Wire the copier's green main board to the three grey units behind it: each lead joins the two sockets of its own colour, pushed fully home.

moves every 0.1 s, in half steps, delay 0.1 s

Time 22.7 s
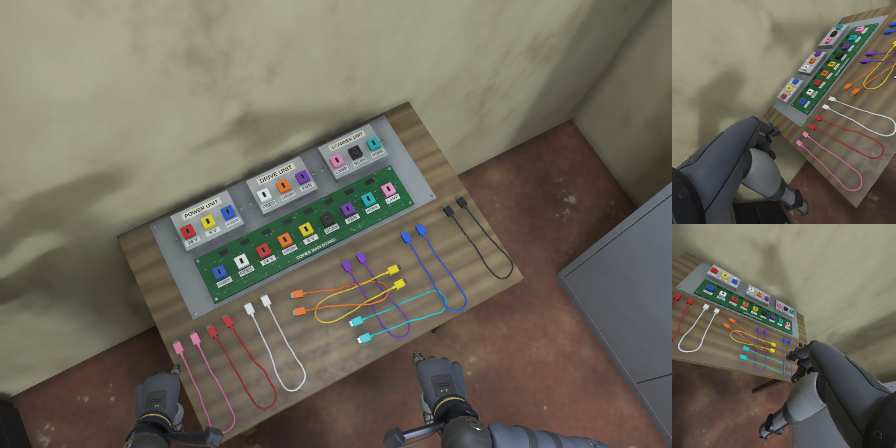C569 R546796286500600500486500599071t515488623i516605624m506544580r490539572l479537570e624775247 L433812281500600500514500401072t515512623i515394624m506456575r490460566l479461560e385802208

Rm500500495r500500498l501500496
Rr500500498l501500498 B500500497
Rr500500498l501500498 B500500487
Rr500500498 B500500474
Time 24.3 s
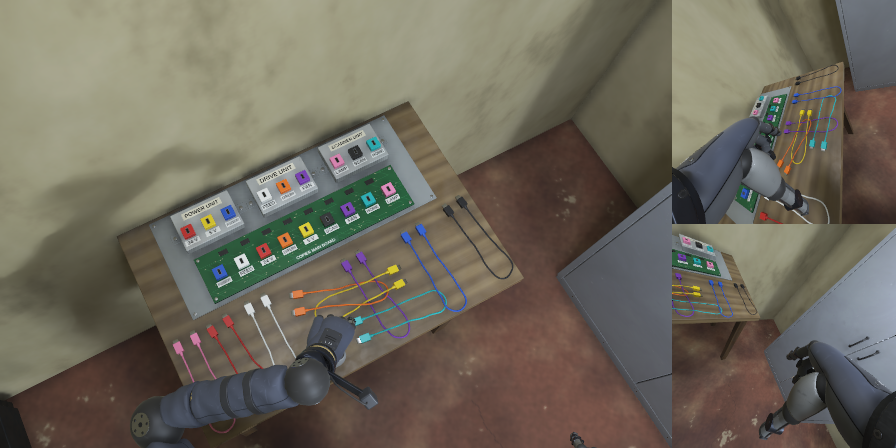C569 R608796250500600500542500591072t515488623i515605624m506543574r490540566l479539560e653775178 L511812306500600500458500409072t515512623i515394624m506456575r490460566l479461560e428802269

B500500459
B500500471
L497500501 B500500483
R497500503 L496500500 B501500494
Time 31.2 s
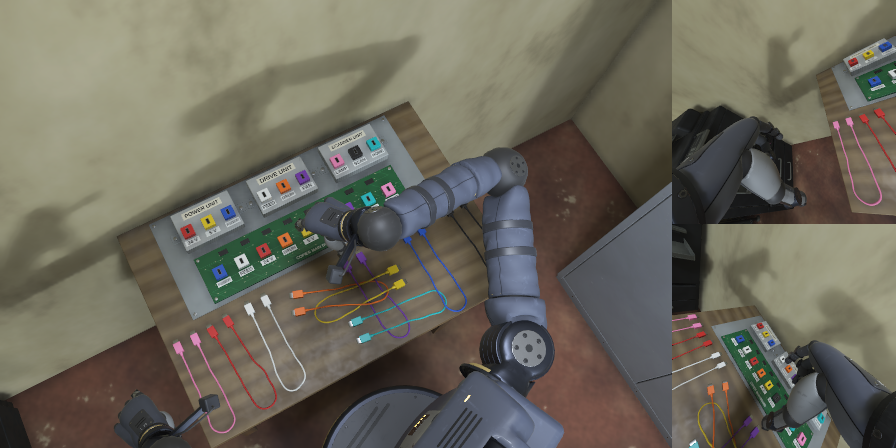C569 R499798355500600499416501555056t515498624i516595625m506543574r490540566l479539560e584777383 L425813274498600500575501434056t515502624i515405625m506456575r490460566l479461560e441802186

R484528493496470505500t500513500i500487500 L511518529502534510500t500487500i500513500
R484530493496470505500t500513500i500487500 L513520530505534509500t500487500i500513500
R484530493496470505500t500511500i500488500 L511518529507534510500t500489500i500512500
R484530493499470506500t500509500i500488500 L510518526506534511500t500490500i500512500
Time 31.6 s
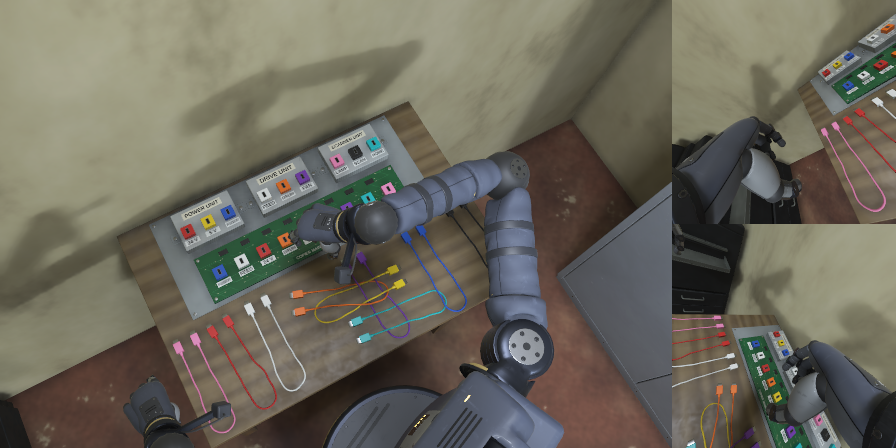C569 R495804353498600496406500534033t515513624i516579625m506543574r490540566l479539560e586782384 L427818281492600504556507417033t515487624i515421625m506456575r490460566l479461560e442805186

R484530493500470509500t500509500i500496500 L510520526506534511500t500492500i500504500
R483530490502470510500t500507500i500496500 L511520529508534512500t500493500i500504500
R484530491502470510500t500504499i500493499r500500499l500500499 L511520529508534512500t500497500i499503500
R484530491504472511500t502520494i503475493m500500498r500500497l500500498 L512520527507532514500t500501500i500501500l500500499
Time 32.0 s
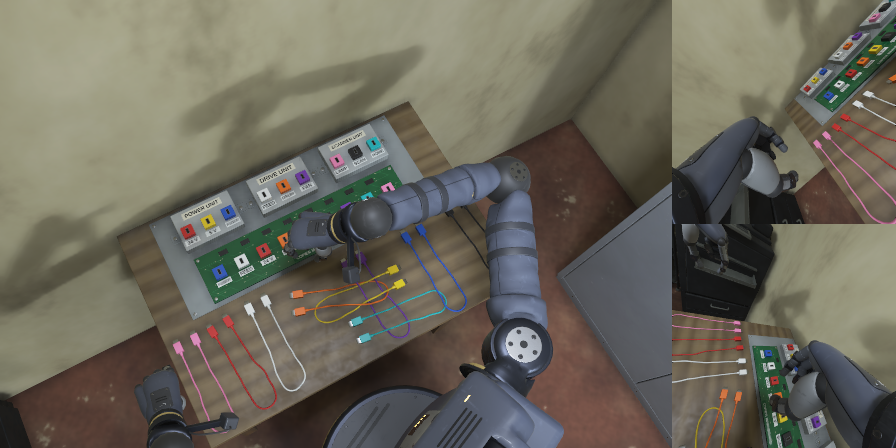C569 R491811351494600495401494512017t515524624i516570625m506543574r490540566l479539560e588787384 L429822287485598511531515406017t515476624i516430625m506457575r490460566l479461560e443809185

R484530491508472512500t500507499i500494499m500501500r500500499l500500499 L510520526509532515500t501487497i502513497m500500498r500500498l500499498
R484530491510474513500t502522493i503483493m500500498r500501498l500500499 L510520526509532515500t500498500i500501500m500500499r500500499l501500500
R484530491511476514500t499490503i498514504m500500502r500500502l500500501 L512520527509532515500t501488497i501511497m500500499r500500499l501500499
R485530489515476515500e507514499 L512520527510530517500t499505501i498495501m500500501r500500501l500500501
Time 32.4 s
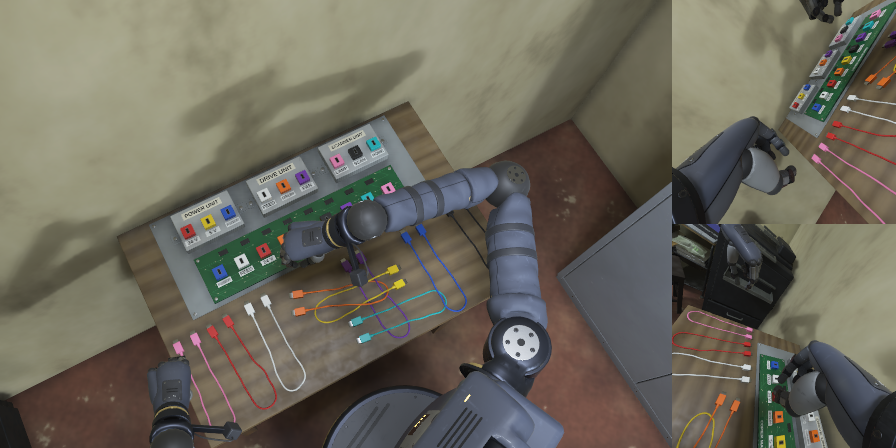C569 R487818349486599498402486489000t516538621i517554622m506544573r490540565l478539558e589792384 L431826294478595521505523403005t516468623i517439624m506457573r490460565l479461559e444812185

R485530489519478515500e503510499 L510520526510530517500
R485530489522482514500 L510520526510530517500i499493502
R483530488522486514500 L512520527509530519500
R483532488525488513500 L510520526510530522500
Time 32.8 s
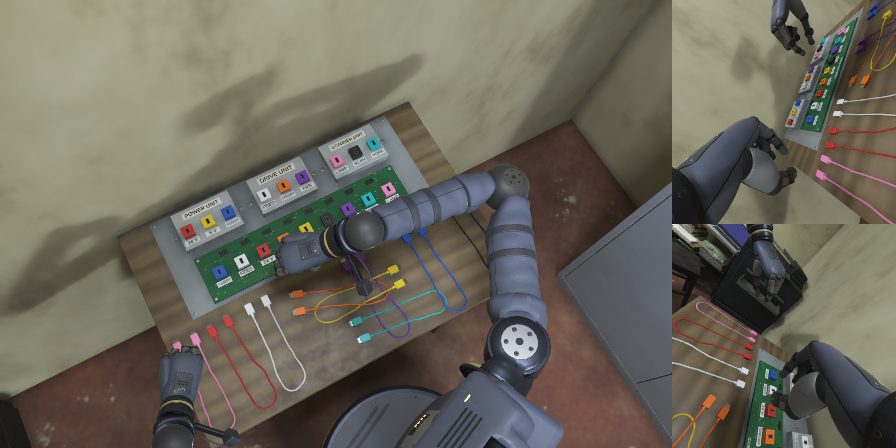C569 R483825347474596509407478471012t515527624i516566626m506544575r490540566l478539559e590795383 L433830300472590534478528407012t515472624i515435625m506457574r490460566l478461560e445816186

R485532489527490512500 L509520528510528522500
R486532487528494510500 L512520527508528521500
R484532486529496509500 L512520527508528521500
R482532486530496507500 L510520526509526524500
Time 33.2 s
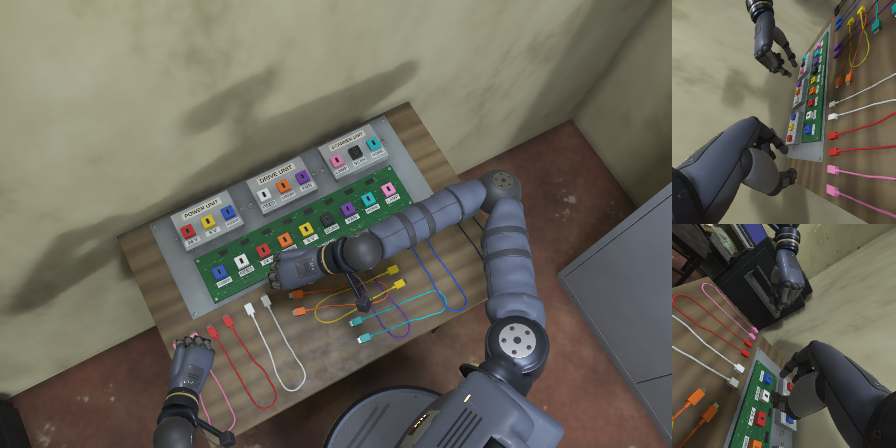C569 R479831345464590526412477459013t515527624i516567626m506544575r490540566l478539559e587800383 L435835307467582546454529416013t515473624i515434626m506457574r490460566l478461560e446819189

R482532487530498507500 L510522526509526524500
R483532488531500505500 L510522526506526525500
R483534488531502503500 L509520528506526525500
R483536488531502503500 L509520528506526527500
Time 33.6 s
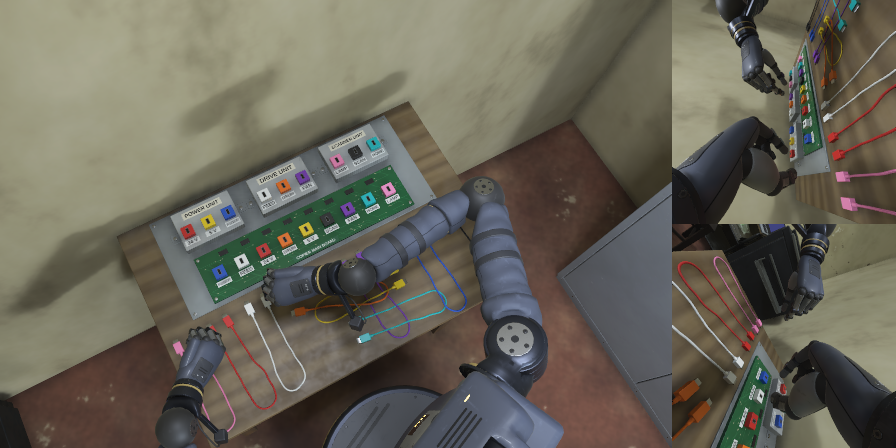C569 R475838343460580545413483453013t515527624i516567626m506544575r490540566l478539559e579806381 L437839314463573558433523429013t515473624i515434626m506457574r490460566l478461560e446823193

R483544488531502503500 L510524526506524527500
R483554488532504501500 L510532526506524527500
R483562488530504500500e459542475 L508540526504522526500
R485566489524504500500e469538477 L507548523504518521500
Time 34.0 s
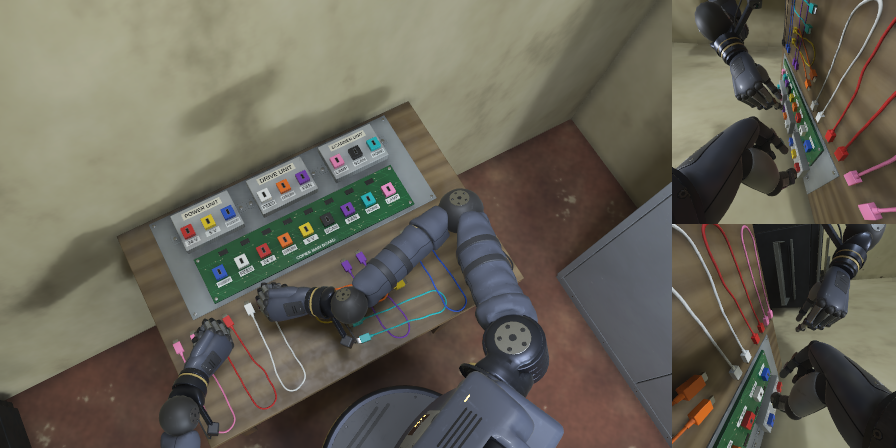C569 R471848341460566563413493452013t515527624i516567626m506544575r490540566l478539559e570815377 L439844320462562568418511444013t515473624i515434626m506457574r490460566l478461560e447826199

R488562492515502500500 L507552518502512516500
R494548495509500500500 L506542511500506509500
R496528498504500500500 L503526508500502504500
R498512499 L501512503
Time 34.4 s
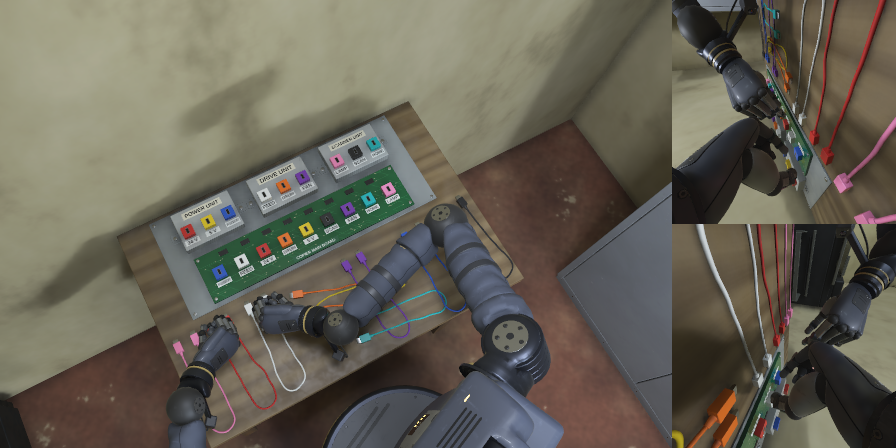C569 R469861340461557572412500453013t515527624i516567626m506544575r490540566l478539559e565822373 L441855325461557573412501453013t515473624i515434626m506457574r490460566l478461560e449831203

R499504497
hold
hold
hold
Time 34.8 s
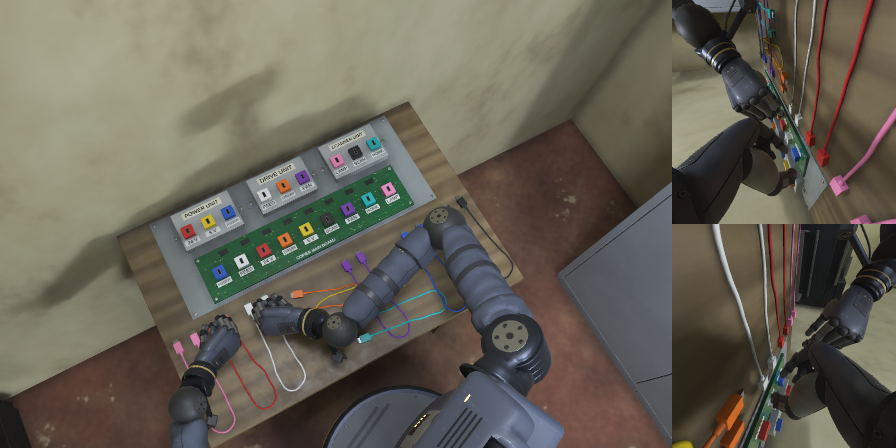C569 R468862339461557573412500453013t515527624i516567626m506544575r490540566l478539559e565823372 L441856325461556573412500453013t515473624i515434626m506457574r490460566l478461560e450831203

R502506501
R502514501
R504524502500502500500
R504528502
R502524501
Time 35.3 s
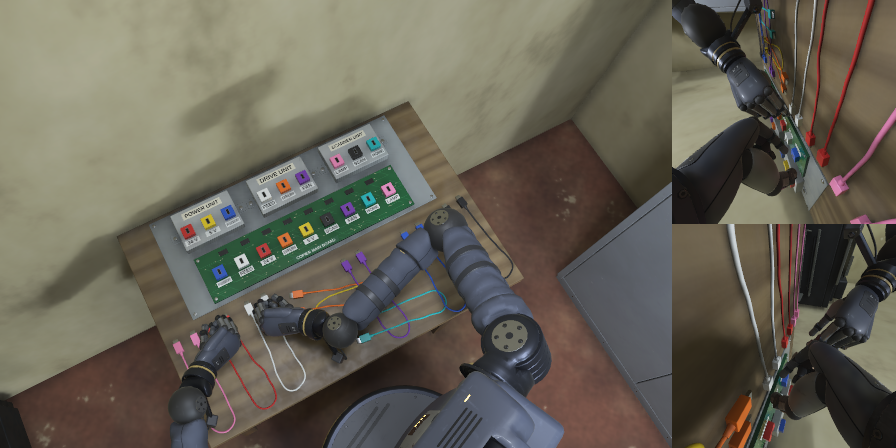C569 R469865340462557573411500453013t515527624i516567626m506544575r490540566l478539559e566825371 L441856325461556573412500453013t515473624i515434626m506457574r490460566l478461560e450831203

R500518500
R500510500
hold
R500500500
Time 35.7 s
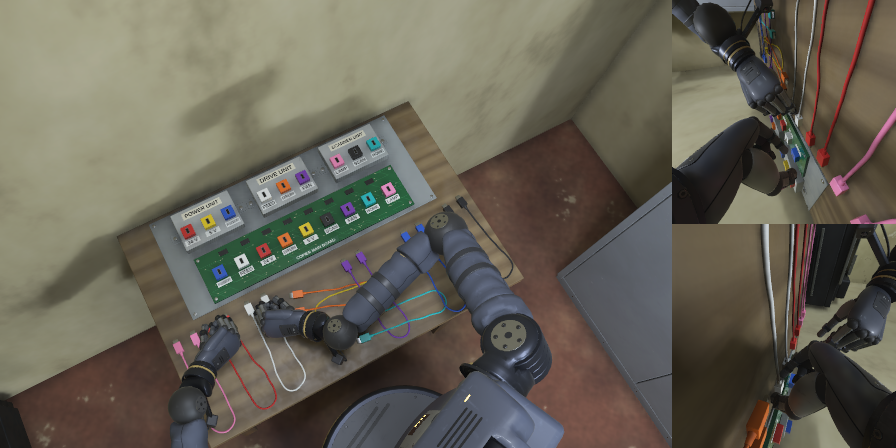C569 R469869340462556573411500454013t515527624i516567626m506544575r490540566l478539559e566827370 L441856325461556573412500453013t515473624i515434626m506457574r490460566l478461560e450831203

Rt500505500i500495500
Ri500494500
Rt500505500i500494500
Rt500505500i500493500
Ri501493500
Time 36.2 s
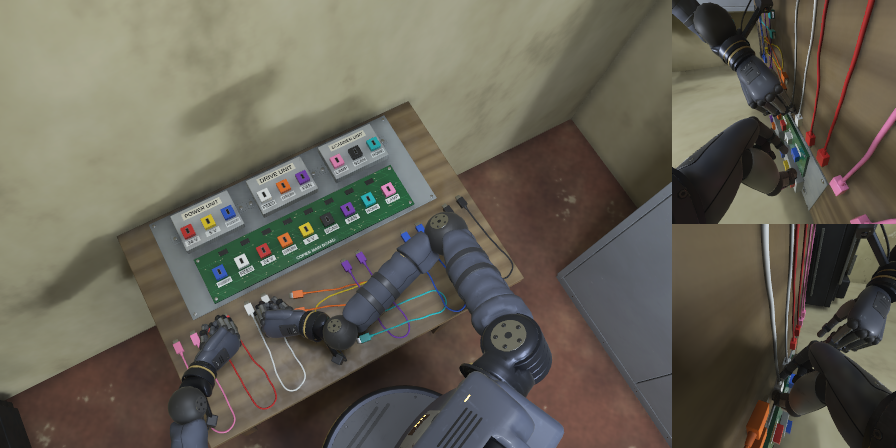C569 R469869340462556573411500454007t515531624i515562626m506543575r490540566l478539559e566827370 L441856325461556573412500453013t515473624i515434626m506457574r490460566l478461560e450831203

Rt501506498i502492497m500500499r500500499
Rt502520493i504479491m500500497r500500497l501500498
Rt503526489i505474487
Rt502518494i503482493m500500497r500500497l501501497
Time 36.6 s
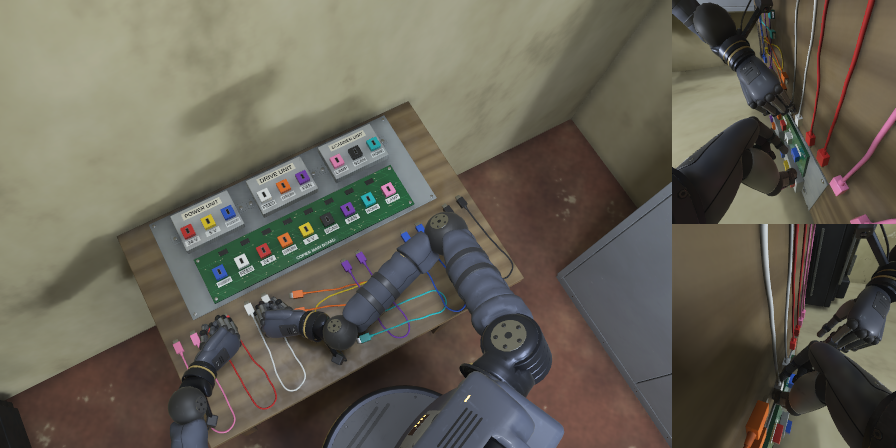C569 R469869340462556573411500454004t515532624i516559626m506544574r490540565l478539559e566827370 L441856325461556573412500453013t515473624i515434626m506457574r490460566l478461560e450831203

Rt502516495i502484494m500500497r500500497
Rm500500497r500500497l501500498
Rm500500497r500500497l500500498
Rm500500497r500500497l500500498
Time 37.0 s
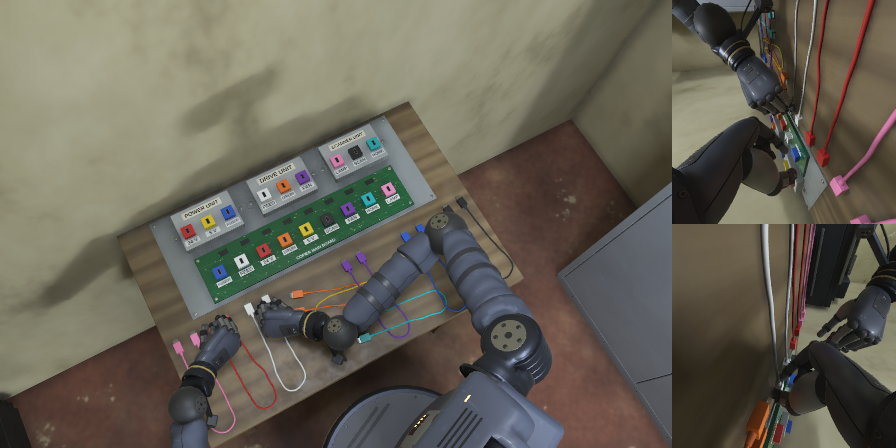C569 R469869340462557573411500454004t515533624i516559625m506544570r490540562l479540556e566827370 L441856325461556573412500453013t515473624i515434626m506457574r490460566l478461560e450831203

Rm500500497l500500498
R500494500m500500497r500501497l500501498
R502486501 L504500502
R506478505m500500497l500501498 L512504508
R516472509e511478516 L523508512
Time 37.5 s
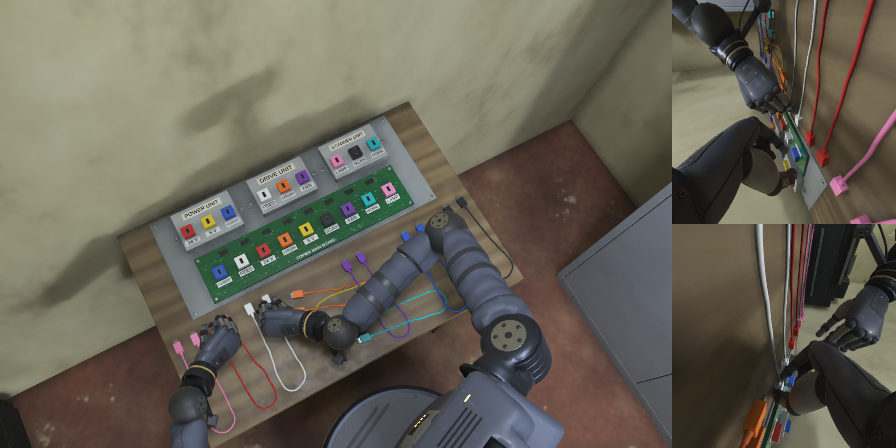C569 R469868340462557573411500454004t515533624i516559626m506544566r490541558l478541552e566827371 L441856325461556573412500453013t515473624i515434626m506457574r490460566l478461560e450831203

R530474516m500501498r500501499l500501499 L539514520
R543478521 L553516528e505510522
R548482526 L560518531
R546486525r499502499 L557518530
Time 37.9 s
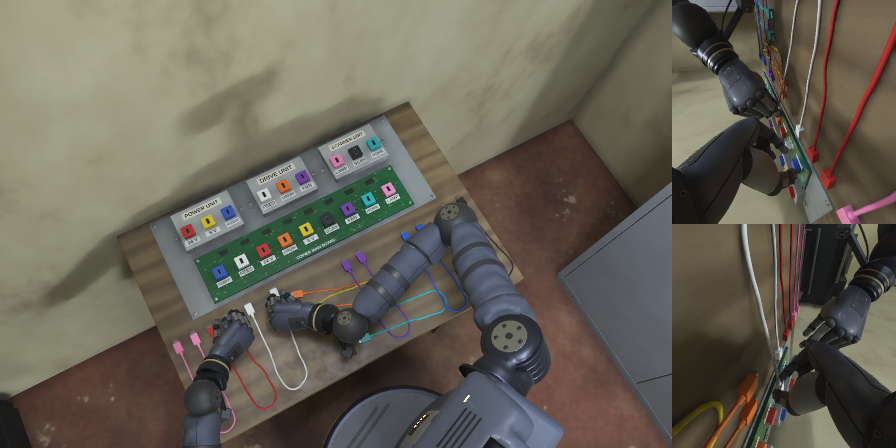C569 R475863343462557573411500454004t515533624i516559626m506545563r490541557l478542551e572822374 L449859329461557573412500453013t515473624i515434626m506457574r490460566l478461560e451833207

R536492518 L541514521
R521496512 L525508513
R509498504 L513504506
hold
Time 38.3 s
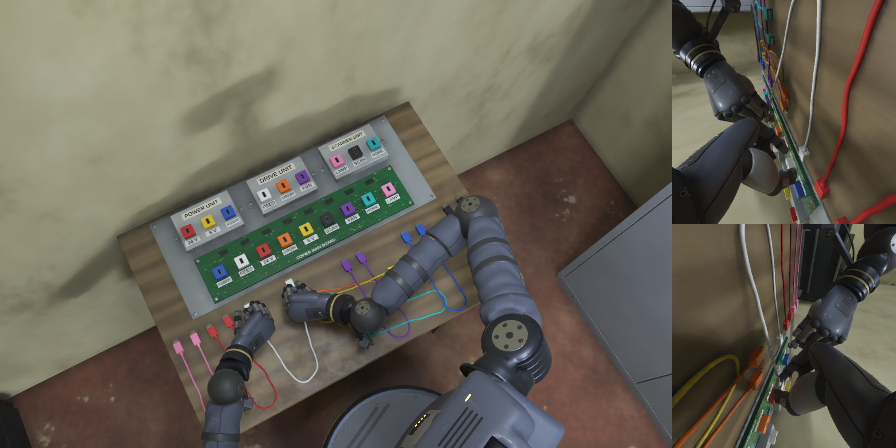C569 R483861347461557573412500453004t515533624i516559626m506545563r490543556l478542551e581819377 L458862335461556573412500453013t515473624i515434626m506457574r490460566l478461560e453837211

hold
R500500500
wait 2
L500506500500498500500
L501514503502496501500
L503522503502492501500
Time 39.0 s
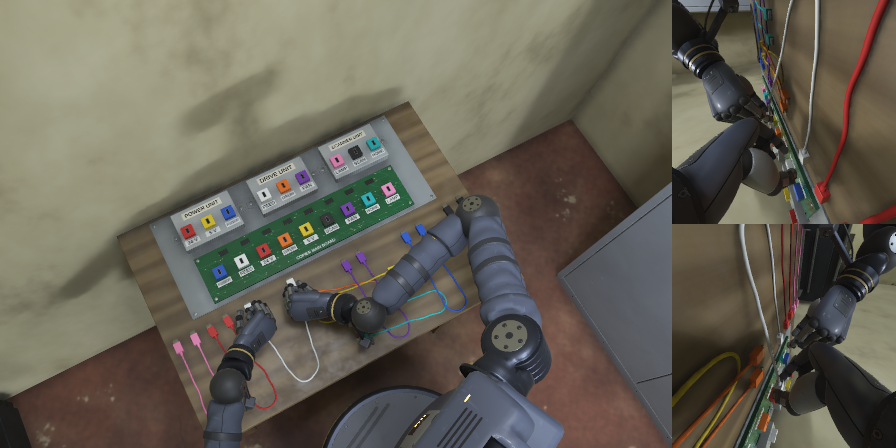C569 R483861348462557573411500454004t515533624i516559626m506545563r490543556l478542551e582819377 L459863335461556573412500452013t515473624i515434626m506457574r490460566l478461560e453837211

L504528502500492500500
L502524501
L500518500500498500500
L500510500
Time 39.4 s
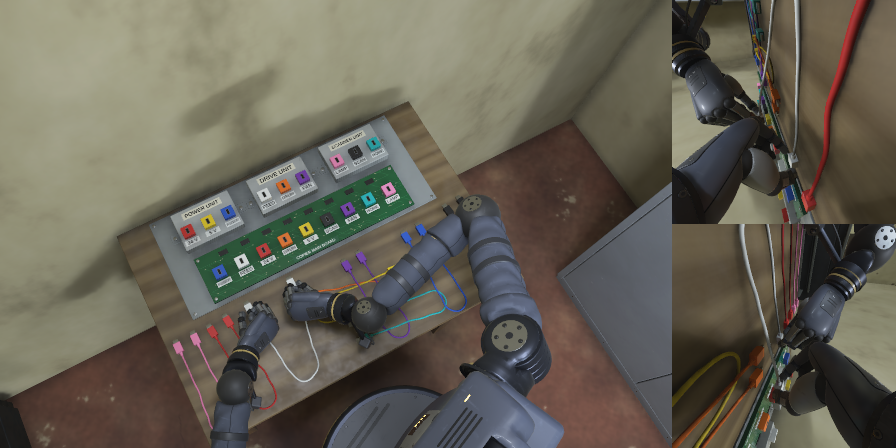C569 R483861348462557573411500454004t515533624i516559626m506545563r490543556l478542551e582819377 L459868335457556571414500448013t515473624i515434626m506457574r490460566l478461560e456840211

hold
hold
Lt500496500i500504500
Lt500495500i500505500
Lt500495500i500505500
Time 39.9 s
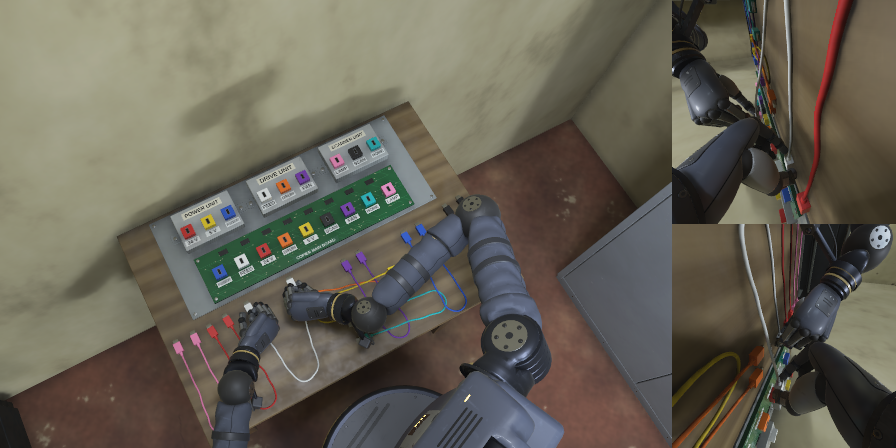C569 R483861348462557573411500454004t515533624i516559626m506545563r490543556l478542551e582819377 L459869335457556571415500448012t515473624i515434626m506457574r490460566l478461560e456841211

Lt500496500i500506500
Rt503517494i503485494 Lt500496500i500506500
Lt501494499i501507498
Lt502481493i503519492m500500497r500500497l501500498
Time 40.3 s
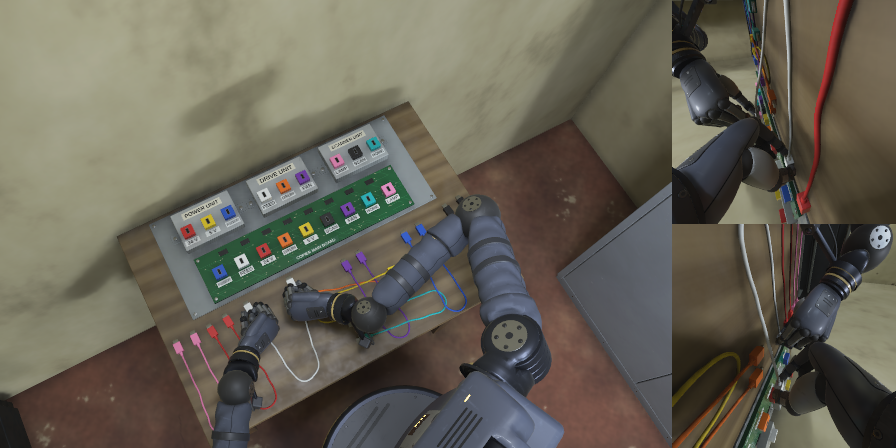C569 R483861348462557573411500454004t515533624i516559626m506545563r490543556l478542551e582819377 L459869335457556571415500448005t515468625i515439626m506457574r490460566l478461560e456841211

Lt504468485i506530484
Lt505465483i507532482m500500497r500500497l501500497
Lt504465483i507533482m500500497r500500497l501500497
Lm500500497r500500497
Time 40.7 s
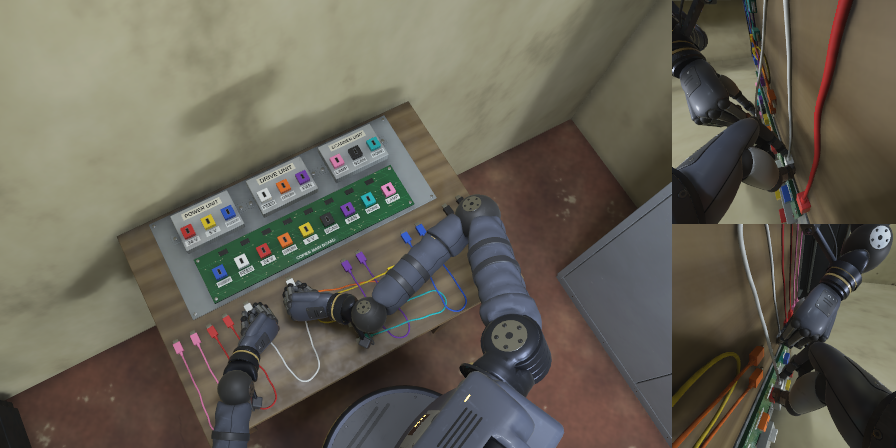C569 R483861348462557573411500454004t515533624i517560626m506545563r490543556l478542551e582819377 L459869335457556571415500448002t515466624i516441625m506456571r490460563l479461558e456841211

Lm500500497r500500497l500500498
Lm500500497r500500497l500500498
R500498500
R500492500 L500492500m500500497r500499497l500499498
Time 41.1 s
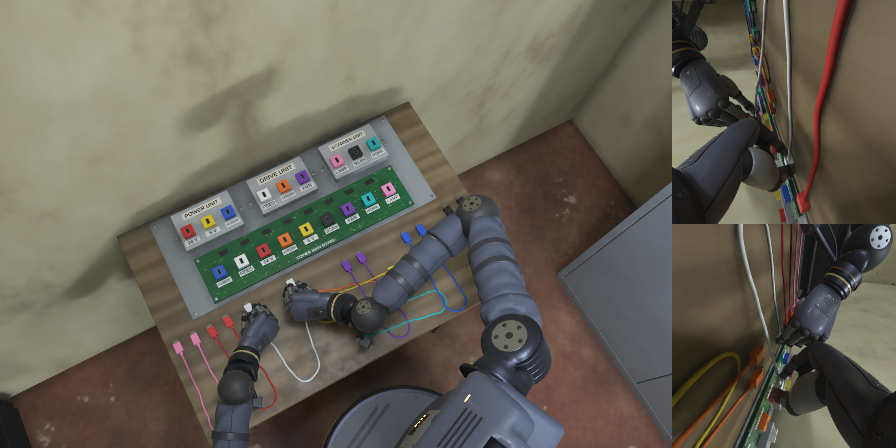C569 R483861348462557573411500454004t515533624i517560626m506545563r490543556l478542551e582819377 L459869335457556571415500448002t515466624i516441625m506456567r491460559l479461554e456841211

R500484500500502500500 L500484500499500497500
R498466504497508501500 L500474500497498492500m500500497l500499498
R495446506495514502500 L499468502495498487500
R492426514490522502500e470472508 L498468504492496479500m500499498r499499499l500499499
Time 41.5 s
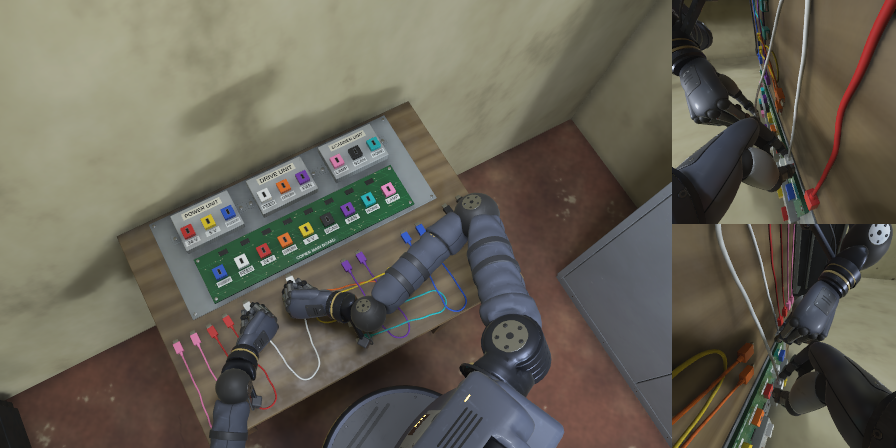C569 R483855348464557574410499457004t515533624i517560626m506545563r490543556l478542551e581818378 L459865335459559570415503447003t515466624i516441625m507456564r491459557l479459552e455840212

R490416522488528501500 L497470503490494474500
R488422527488532503500 L496474505489494471500
R486436531484532506500 L498480505486492467500t505466483r500498499
R486458536483532508500t503515495 L498480505486490467500
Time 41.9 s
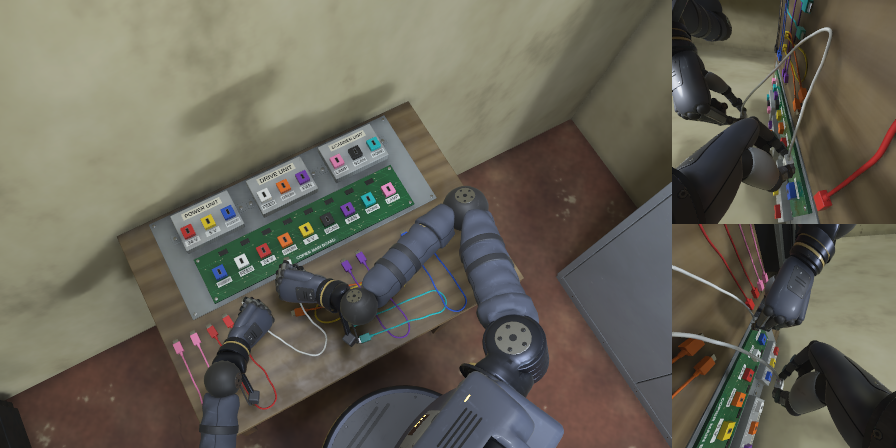C569 R481838353479564574403493478004t515533624i517560626m506545563r490543556l478542551e574812379 L459860336469572563419516443003t515466624i516441625m507455563r490458556l478459551e453837215

R487478538483532510500 L498480505485490469500
R487490538482530512500 L497480507485490469500
R487494538482528512500i502484494 L497480507485488469500
R487496540481528513500e497498501 L498482505484486471500
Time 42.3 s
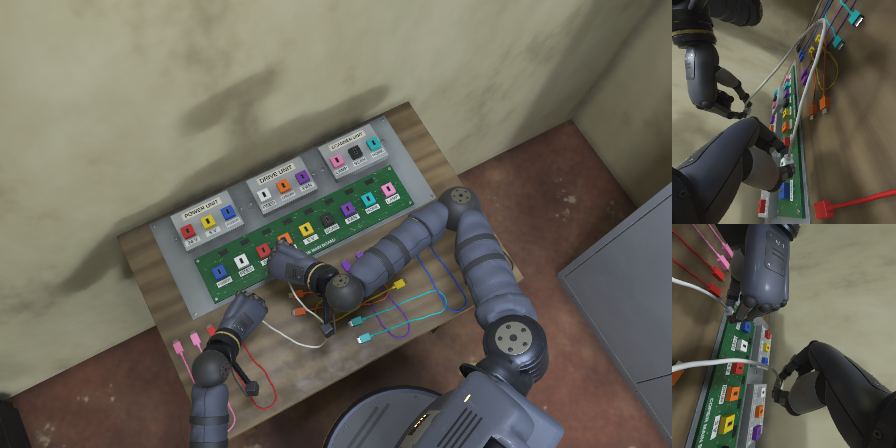C569 R479834362491573568401485503004t516533624i517560625m506545563r490543556l478542551e570811378 L459856337484584552430527434003t515466624i516441625m507455563r490457556l478459551e452834220

R487496540480526515500e498500499 L498482505484486471500
R487496538480526515500 L497480507485486474500
R489496539478524514500 L497480507484484473500
R488496541477522516500 L498482505484482473500
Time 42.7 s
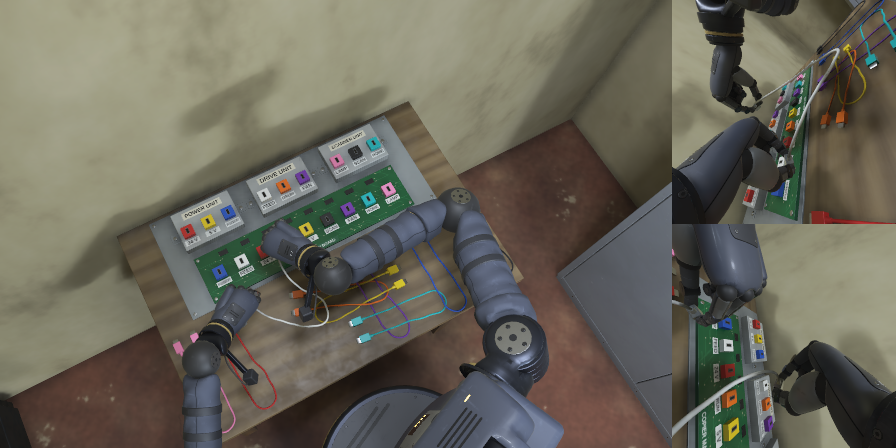C569 R476833370495582557406476526004t516533624i516560625m506545563r490543556l478542551e569812378 L459852338498591541444533424003t515466624i516441625m507455563r490457556l478459551e451832224

R490496542477522518500 L496482505485482474500
R491496540477522518500 L498482505485480476500
R491496540477520518500 L498482505485480476500
R489496539477518518500 L498484505485478476500
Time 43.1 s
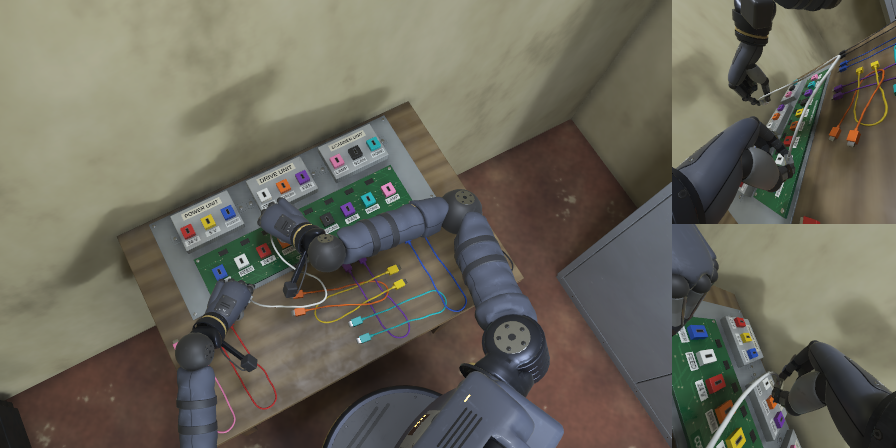C569 R474833378492591541416472546004t516533624i516560625m506545563r490543556l478542551e571814378 L459848339512595530463532413003t515466624i516441625m507455563r490457556l478459551e450829228

R491496540474518519500 L496484505486478476500
R491496540474518519500 L496482505486478478500
R490498542474516519500 L498482505486476478500
R490498542472514518500e510498502 L498484504487474479500
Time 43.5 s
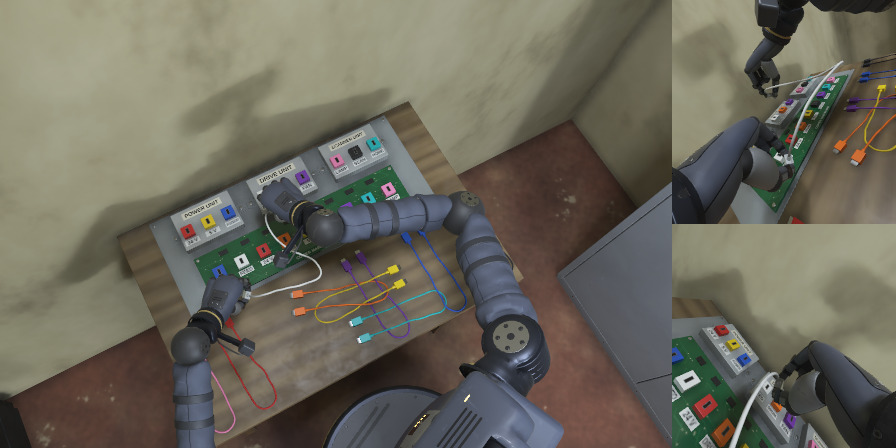C569 R471832387483596524428471563004t516533624i516560625m506545563r490543556l478542551e573815377 L458844340525594522484527405003t515466624i516441625m507455563r490457556l478459551e449827230

R493498541472514518500 L498482504487474479500
R491496540472514518500 L498482504487474479500e494486504
R491498540472514518500 L498484504489474480500e493486501
R491500540470514517500 L497484503489472480500
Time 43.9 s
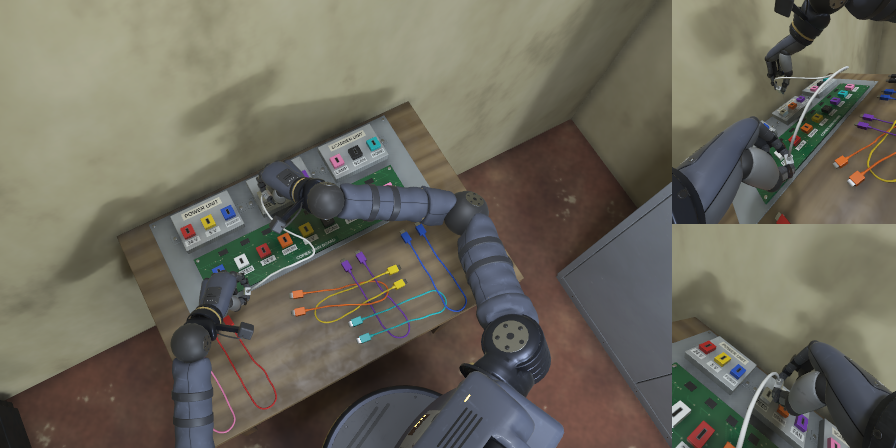C569 R468832395472596505439478576004t516533624i516560625m506545563r490543556l478542551e575816378 L458841340536591520508518402003t515466624i516441625m507455563r490457556l478459551e448825231

R492504538470512517500 L497484503489472480500
R493516536470510517500 L498484504490472483500
R494532532470510517500 L500484504492470483500
R498550525471510516500 L499486513494472484500
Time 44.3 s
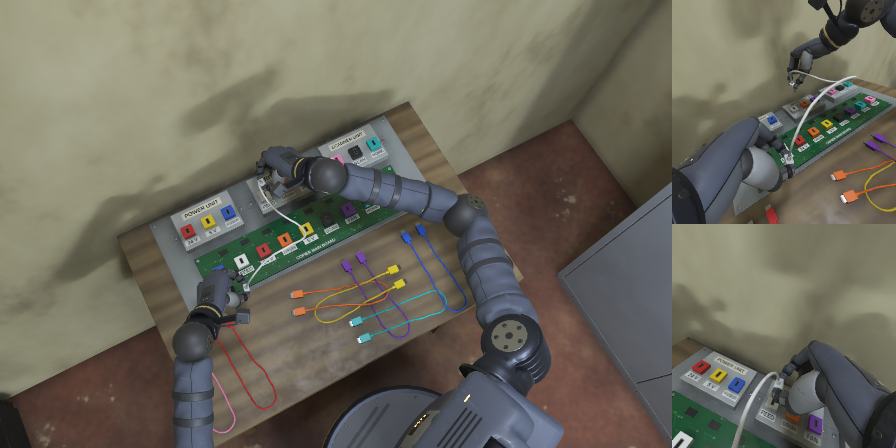C569 R466835403459590486448490585004t516533624i516560625m506545563r490543556l478542551e575818377 L458837341544587522531508405003t515466624i516441625m507455563r490457556l478459551e447823232

R499564517475508513500t501515495 L498490525495476487500
R499560513483506510500 L497498542496482489500
R499548508490504507500 L496504553496488494500
R500532504 L497504547499494497500
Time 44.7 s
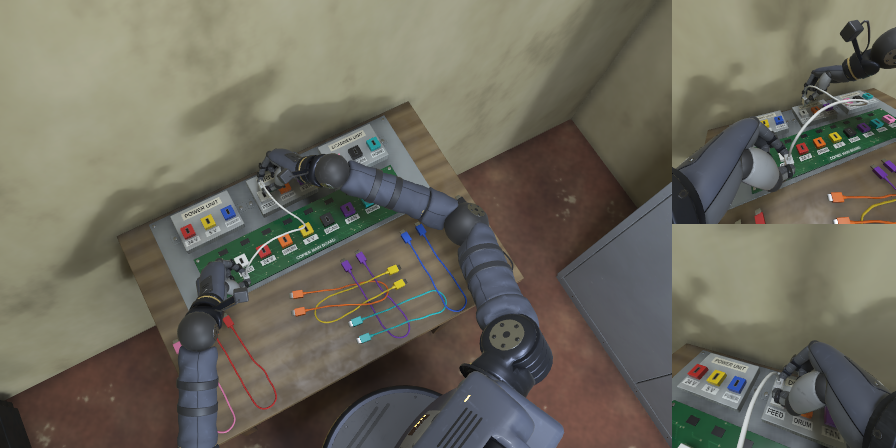C569 R465847406450583474454500589004t516533624i516560625m506545563r490543556l478542551e576824374 L457836349549583526547501412003t515466624i516441625m507455563r490457556l478459551e448822236

R500518500497500501500 L498502534
R500506500 L499500517
hold
hold
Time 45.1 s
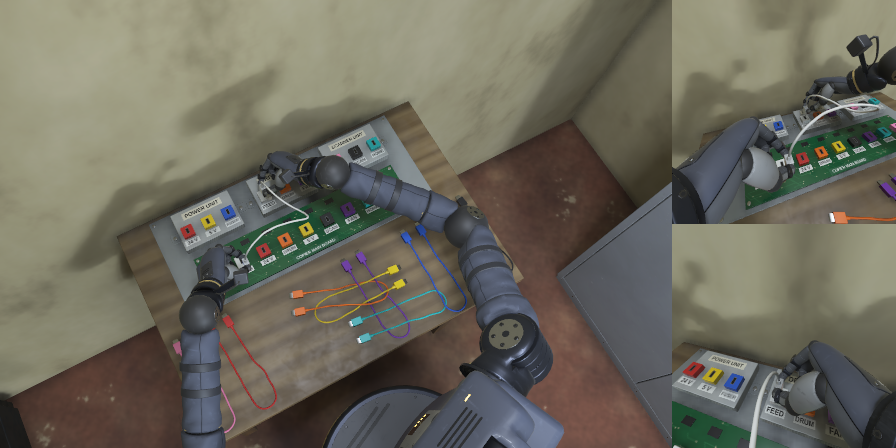C569 R465850407449582473454501589004t516533624i516560625m506545563r490543556l478542551e577826373 L457836355549583527548500412003t515466624i516441625m507455563r490457556l478459551e451821244

L501500498
hold
hold
hold
hold
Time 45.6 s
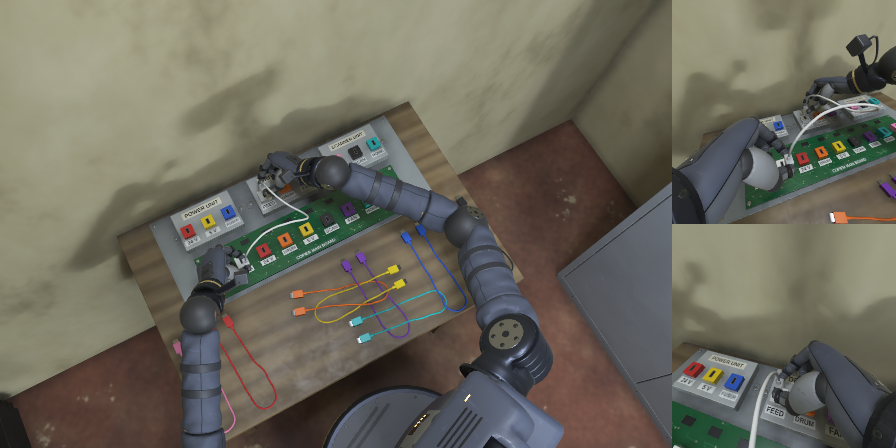C569 R465850407449582473454501589004t516533624i516560625m506545563r490543556l478542551e577826373 L457836355549583527548500412003t515466624i516441625m507455563r490457556l478459551e451821244

hold
L499500497
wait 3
R501508498503498499500
R500516496503498497500
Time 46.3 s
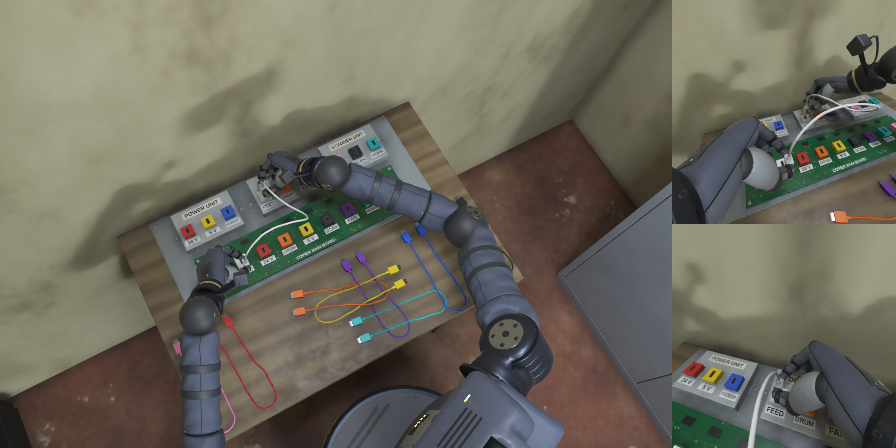C569 R465850407449582473454501589004t516533624i516560625m506545563r490543556l478542551e577826373 L457836355549583527548500412003t515466624i516441625m507455563r490457556l478459551e451821243

R500516496502498496500
R501514498502498496500
R502512501 L500498500
R502512501
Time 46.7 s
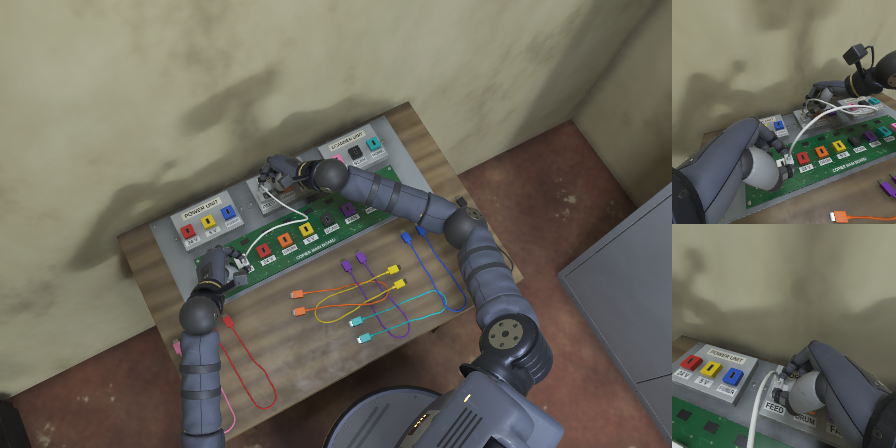C569 R465854406452583474452500588004t516533624i516560625m506545563r490543556l478542551e577826373 L457836355549583527548500412003t515466624i516441625m507455563r490457556l478459551e451821243

R503514499t502519493i503480492
R501514498t502522491i504477490
R501514498t501525489i504474488
R501514498t502528487i506471486
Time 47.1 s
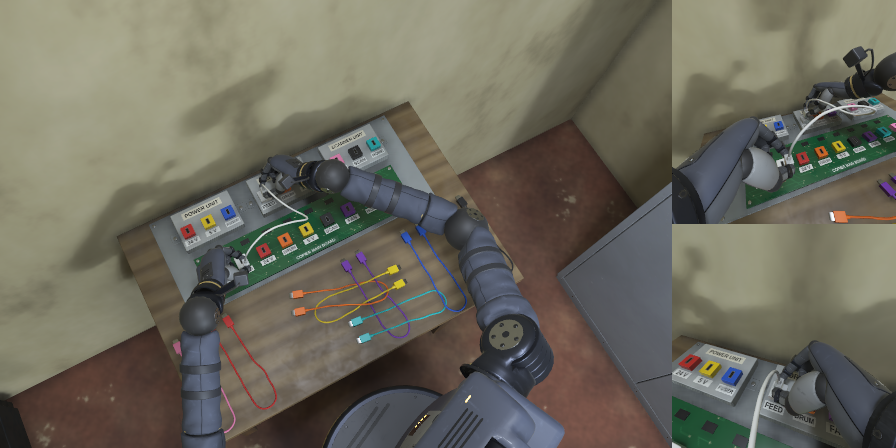C569 R465854406451583474452500588003t517534624i515560625m506545563r490543556l478542551e577827373 L457836355549583527548500412003t515466624i516441625m507455563r490457556l478459551e451821243

Rt503531485i507467483
Rt503532485i507466482
hold
hold
R502516496501498498500
